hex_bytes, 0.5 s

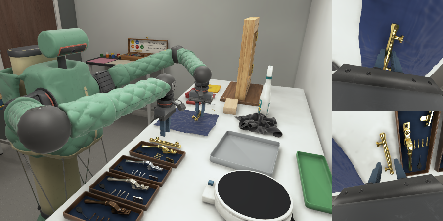R -2 491 944, 0 100 0, -43 0 -90, 34. L 176 513 1179, -1 100 0, -92 -1 39, 17. Base. Camera 558, 0 39 92, 100 0 0

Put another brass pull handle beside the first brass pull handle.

8047F791C800800800B057F97F88EE7FE801812EBA800800800
